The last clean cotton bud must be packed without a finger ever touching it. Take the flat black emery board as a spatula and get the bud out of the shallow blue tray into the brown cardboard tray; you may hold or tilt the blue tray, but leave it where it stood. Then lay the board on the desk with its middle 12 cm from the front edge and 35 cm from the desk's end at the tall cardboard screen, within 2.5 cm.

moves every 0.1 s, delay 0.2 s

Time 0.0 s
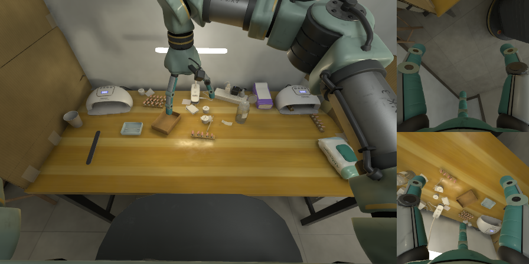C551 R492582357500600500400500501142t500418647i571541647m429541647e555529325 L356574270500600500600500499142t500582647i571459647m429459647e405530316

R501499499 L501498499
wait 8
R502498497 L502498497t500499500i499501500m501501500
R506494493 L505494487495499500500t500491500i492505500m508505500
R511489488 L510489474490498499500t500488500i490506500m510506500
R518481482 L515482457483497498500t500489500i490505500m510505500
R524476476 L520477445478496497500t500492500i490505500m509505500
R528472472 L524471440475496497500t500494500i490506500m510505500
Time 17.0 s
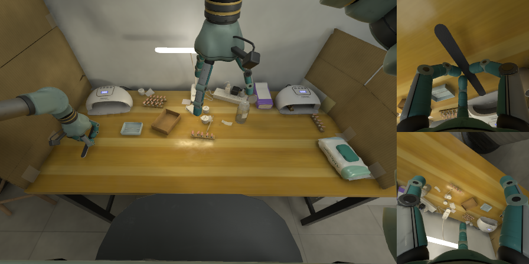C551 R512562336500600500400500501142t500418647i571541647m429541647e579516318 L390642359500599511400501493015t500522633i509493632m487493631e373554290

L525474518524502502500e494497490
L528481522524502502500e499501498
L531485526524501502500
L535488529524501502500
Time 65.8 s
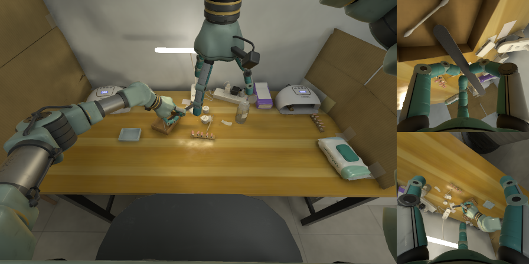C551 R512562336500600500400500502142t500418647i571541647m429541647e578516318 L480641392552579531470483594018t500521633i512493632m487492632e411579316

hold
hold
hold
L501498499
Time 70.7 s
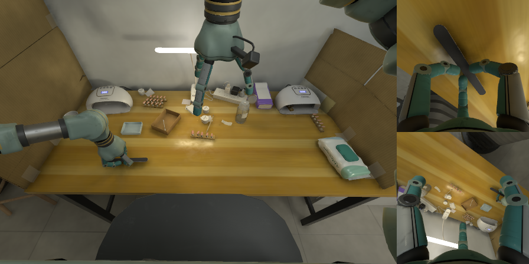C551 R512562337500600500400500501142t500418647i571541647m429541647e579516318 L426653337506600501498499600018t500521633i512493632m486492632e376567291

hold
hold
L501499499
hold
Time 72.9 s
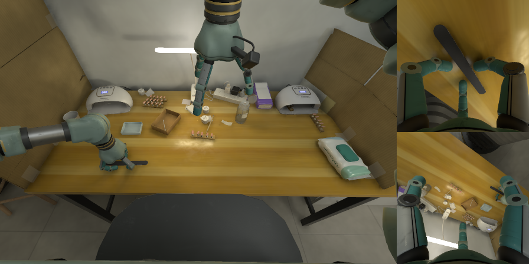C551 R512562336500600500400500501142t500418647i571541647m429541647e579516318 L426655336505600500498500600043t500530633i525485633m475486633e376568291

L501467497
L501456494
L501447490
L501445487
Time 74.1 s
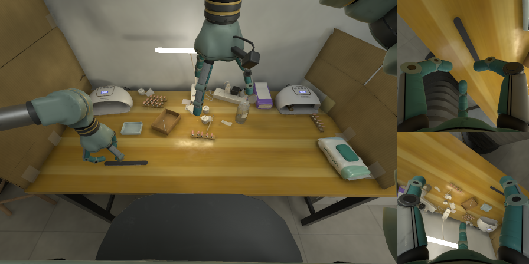C551 R512562337500600500400500502142t500418647i571541647m429541647e579516318 L426629331505600500498500600043t500530633i526485633m475486633e371555287

hold
hold
hold
hold
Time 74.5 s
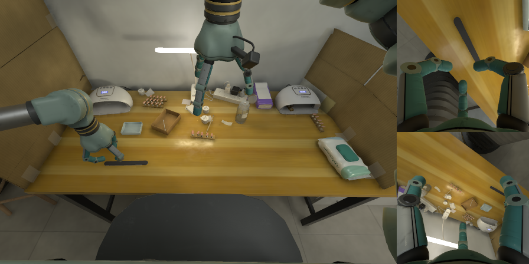C551 R512562337500600500400500501142t500418647i571541647m429541647e579516318 L426629331505600500498500600043t500530633i526485633m475486633e371555287

hold
hold
hold
hold
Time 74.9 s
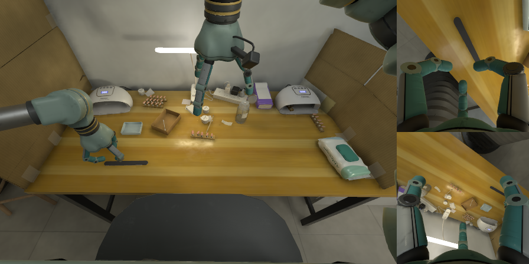C551 R512562337500600500400500501142t500418647i571541647m429541647e579516318 L426629331505600500498500600043t500530633i526485633m475486633e371555287

done
